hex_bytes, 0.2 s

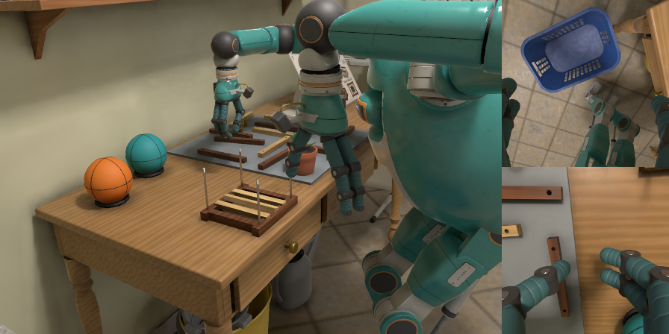R -76 386 1194, 0 100 0, -57 0 -82, 29, tips 0 -24 146, 12 22 147, -12 23 147. L 91 295 621, 0 100 1, -50 -1 86, 126, tips 0 75 145, 12 -74 147, -12 -74 147. Base. Camera 514, -2 39 92, 100 5 0

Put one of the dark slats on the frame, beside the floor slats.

64F68F9237F480B7E9C50800800800800800800800800800800800800800800800000800800800800800800800800800800800800
